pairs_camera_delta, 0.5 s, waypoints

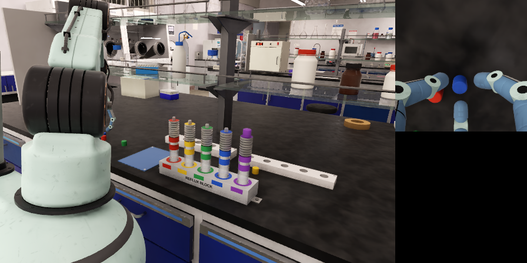R -407 -15 1131, -2 95 31, 57 -24 78, 36, tips 0 -25 147, 23 13 147, -23 13 146. Base. Camera 1205, 2 -95 -31

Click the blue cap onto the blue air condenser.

position x=+9 y=+8 z=-1 rotation rx=+0.3 ry=+0.0 rz=+0.2 grip=-1 index index_x=+0 index_y=+0 index_z=+0 middle middle_x=+1 middle_y=+0 middle_z=+0
